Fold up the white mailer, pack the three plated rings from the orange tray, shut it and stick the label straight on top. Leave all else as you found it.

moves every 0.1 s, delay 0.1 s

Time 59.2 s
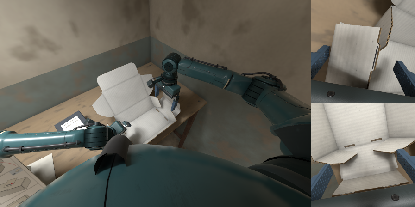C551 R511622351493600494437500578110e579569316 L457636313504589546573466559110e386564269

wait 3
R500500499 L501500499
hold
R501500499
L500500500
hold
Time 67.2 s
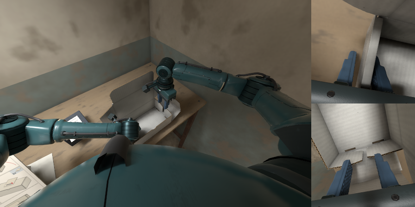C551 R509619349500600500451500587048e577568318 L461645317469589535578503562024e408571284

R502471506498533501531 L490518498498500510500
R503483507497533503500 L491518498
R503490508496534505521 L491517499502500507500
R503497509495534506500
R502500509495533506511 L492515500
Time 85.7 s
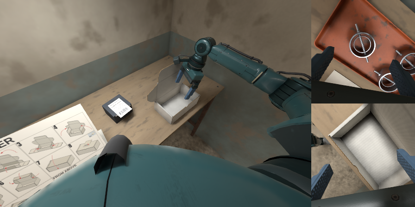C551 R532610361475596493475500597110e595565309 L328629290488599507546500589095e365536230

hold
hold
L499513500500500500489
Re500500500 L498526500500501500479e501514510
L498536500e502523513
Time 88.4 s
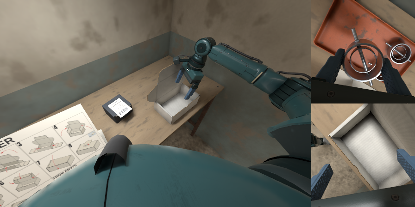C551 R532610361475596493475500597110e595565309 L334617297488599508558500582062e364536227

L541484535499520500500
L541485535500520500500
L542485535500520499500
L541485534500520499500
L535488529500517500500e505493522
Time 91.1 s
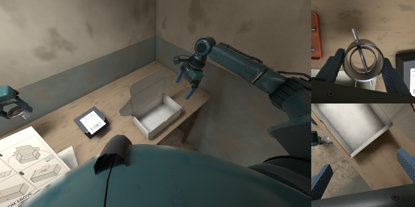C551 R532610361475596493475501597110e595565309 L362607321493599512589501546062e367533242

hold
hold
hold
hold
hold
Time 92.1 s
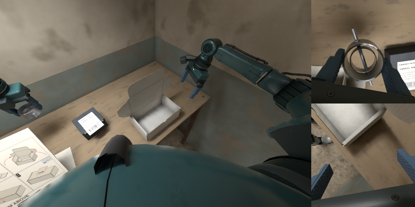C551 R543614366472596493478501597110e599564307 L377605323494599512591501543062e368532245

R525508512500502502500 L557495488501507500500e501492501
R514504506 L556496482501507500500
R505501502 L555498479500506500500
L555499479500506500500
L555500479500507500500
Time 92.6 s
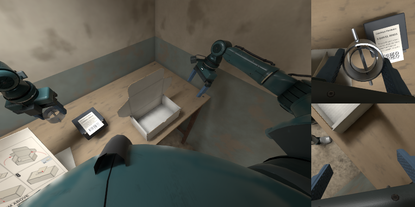C551 R549616369470595493479500598110e600564306 L407603315494599514595501532062e369529247

L556501479500507500500
L556502481500506499500e511496525
L556503485500506499500e517496533
L557505488500507500500e521498539
L558507492500507500500e526502543
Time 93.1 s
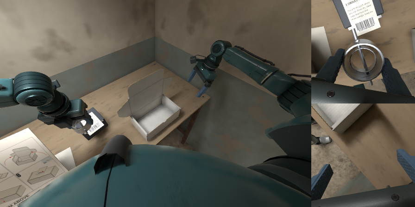C551 R549616369470595493479500598110e600564306 L436605306496599515598501520062e376528262

L558507497501506500500e533502546
L558509504501506500500e540506547
L557511510501506500500e544510544
L555513516500506499500e546510539
L553513522500506499500
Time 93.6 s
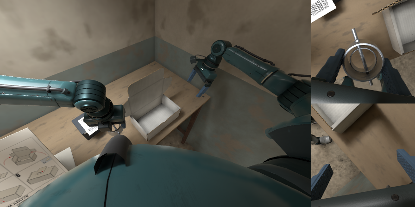C551 R549616369470595493479500598110e600564306 L466610308498599516600500510062e397532285

L549514528501505500500
L546515533501505500500
L542516538501505499500
L538517541501504499500e543516514
L533520544501504500500e544515511
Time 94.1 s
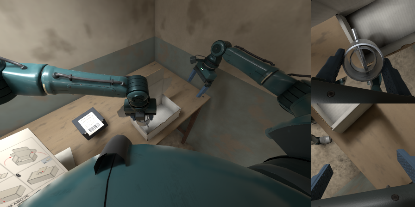C551 R549616369470595493479500598110e600564306 L489619326500599517600500501062e421540297

L527521545501503500500
L519520539
L511517529501501499500
L504510517
L500503507
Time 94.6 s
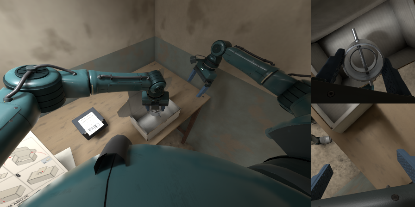C551 R549616369470595493479500598110e600564306 L499628342501599517600500498062e437549298

hold
hold
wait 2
L498500501
hold
L498500500
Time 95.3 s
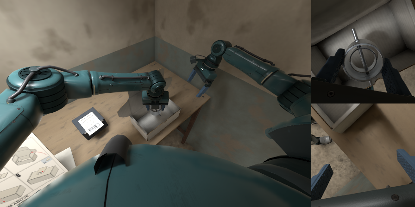C551 R549616369470595493479500598110e600564306 L498629343501598518600500498062e437549298

hold
hold
L500510502
L499522504
L499535504
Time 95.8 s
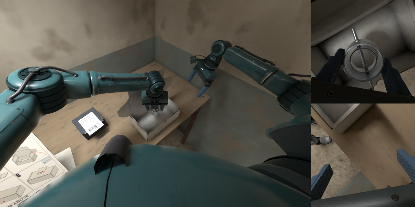C551 R549616369470595493479500598110e600564306 L498631343501598517600500498062e438552298

L499539503
L499535501e512519496
L500527501
L500517501
L500510499
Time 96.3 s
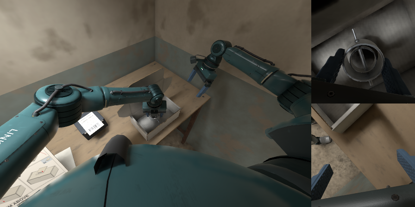C551 R549616369470595493479500598110e600564306 L498649344500599517600500498062e443561296

L500504500
hold
hold
L500501500500500500510
L500500500500500500507
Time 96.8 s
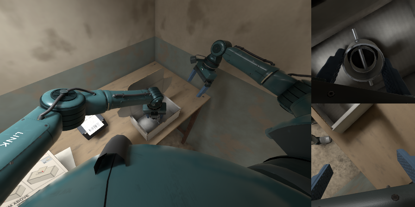C551 R549616369470595493479500598110e600564306 L498650344501599517600500498063e443562295

L500499500
L500495500
L500479500
L500462498
L499450491e481466508
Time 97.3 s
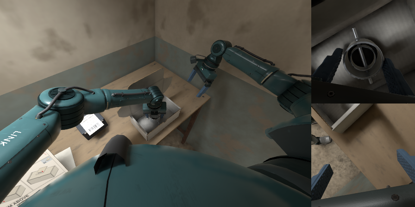C551 R549616369470595493479500598110e600564306 L498644344501598517600500498069e440557297

L497447481500500500503
L490452471499498500500
L481458465499496500500
L473462462499493500500
L469464463498492500500e459472491
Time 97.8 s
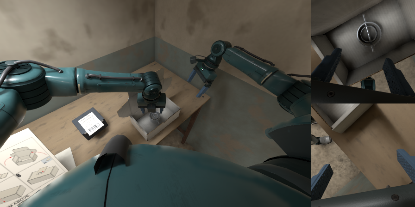C551 R549616369470595493479500598110e600564306 L492620331500598518600499501072e423541297

L465464465498490499500e460472487
L462464467498489499500
L459465470498489499500
L457466474497489499500
L453467478497488499500
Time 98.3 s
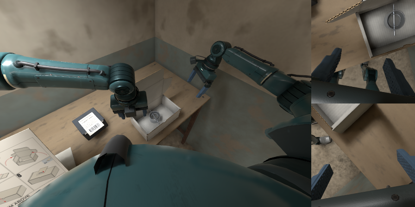C551 R549617369470595493479500598110e600565306 L473601315499599516598498519072e401529287

L451469481498487499500e457482463
L448471485498487499500e458484458
L446474488497487499503e461490455
L443476492497486499500e464495453
L442480494497486499500e468499452
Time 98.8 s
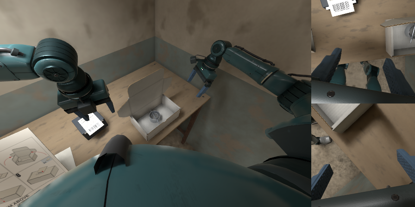C551 R549616369470595493479500598110e600564306 L447585307498599512591497541075e379522265

L441485497498486499500e474502454
L440489499498486499500
L439493501498486499500
L439497501498486499500
L439502501498487499500
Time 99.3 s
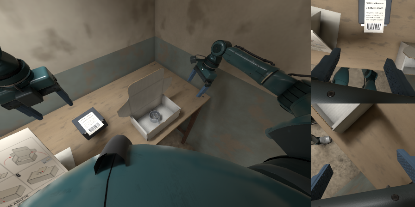C551 R549616369470595493479500598110e600564306 L416579306498600508578496562075e368525243

L439506501498487499500
L440510500498487499500
L441513498498488499500e496506479
L442517496499488499500
L443520495499488500500
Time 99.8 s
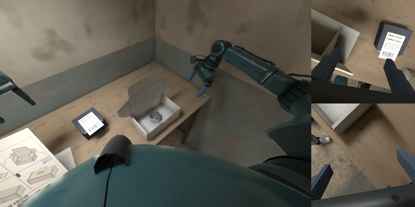C551 R549616369470595493479500598110e600564306 L385584306500600504562497578075e365530230

L445524492499489500500
L447526490499490500500
L448528487499490499500
L449530485499490499500
L452532483499491500500
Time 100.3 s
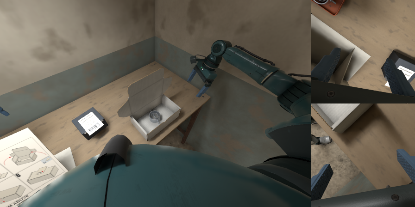C551 R549616369470595493479500598110e600564306 L357597300501600502546498589075e364535225

L453533481499491500500e501505498
L456534478499491500500e500504499
L458536476500492500500e499506501
L461538474500493500500
L465539473499494500500
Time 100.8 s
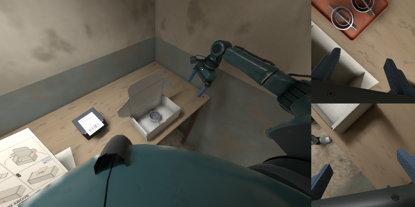C551 R549616369470595493479500598110e600564306 L334615289502600500531499595075e364538225

L474534476
L483527482
L492515490
hold
hold
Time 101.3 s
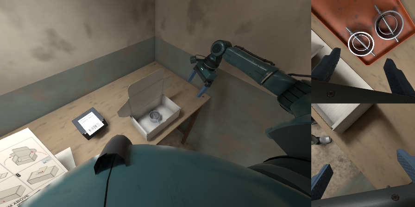C551 R549616369470595493479500598110e600564306 L324628280502600499528500596075e365542227

hold
L500500500500499500500
hold
L500506500500500500500
L500518499500502500500
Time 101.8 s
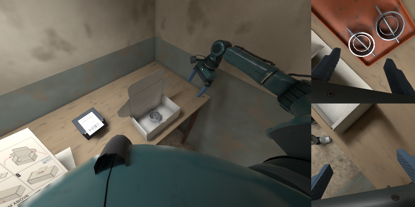C551 R549616369470595493479500598110e600564306 L324629280502600499527500596075e364542227

L501530498500503500500
L501537498
L501537499500502499496
L501535500
L501526500
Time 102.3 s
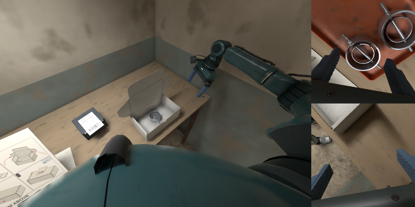C551 R549616369470595493479500598110e600564306 L324646279503600499531500595071e366551235

L500512500
hold
hold
L500500500500500501485
hold
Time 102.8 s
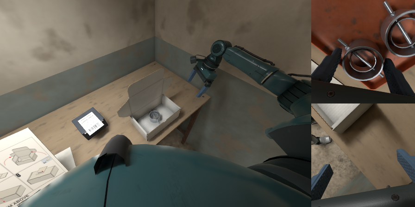C551 R549616369470595493479500598110e600564306 L324650279502600499531500595063e367552236

L500500500
hold
hold
L500500500500500500490
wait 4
L501500499e499497502
hold
hold
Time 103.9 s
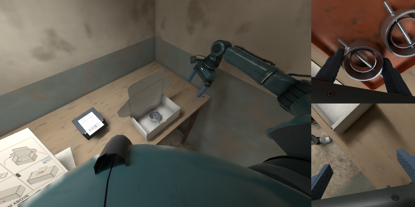C551 R549616369470595493479500598110e600564306 L324650278502600499531500595063e367552236

L500500500
hold
L500499500
L500493500
L501484501
L506473507
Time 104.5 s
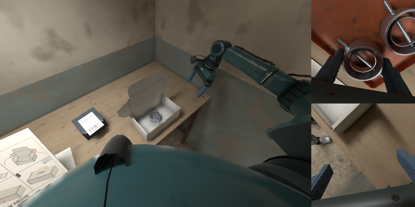C551 R549616369470595493479500598110e600564306 L325647279502600499531500595063e366550234

L513466515
L525469527500503500500
L535477537500506500500
L542484542500507500500
L543487542500508500500e503493519
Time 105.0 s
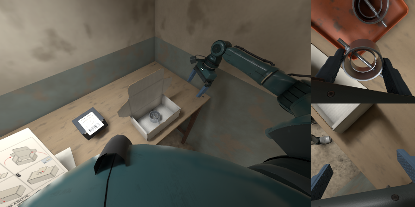C551 R549616369470595493479500598110e600564306 L338634293502600499537500593063e365543234

L545488540500509500500e504493521
L547488537501509500500e504493521
L549488534501509499500
L551487533501510499500
L552488530500510500500
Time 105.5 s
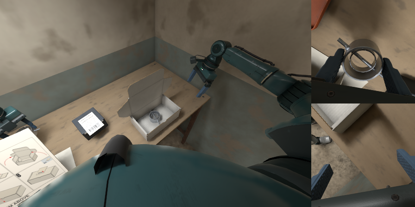C551 R549616369470595493479500598110e600564306 L363628312502600500552499586063e368540245

L553487527500511500500
L555486522500512500500e508491522
L557486518501513500500
L558485513501513500500
L558485508500514500500
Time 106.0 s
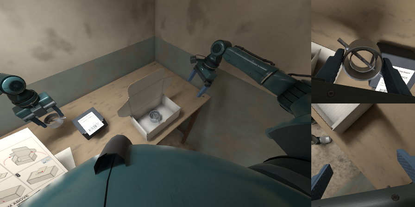C551 R549616369470595493479500598110e600564306 L392621323501600500569499572063e372537256

L558484503500515500500e510490518
L558485498501515500500
L559484493501516500500
L558485488500517500500
L557485485500518501500
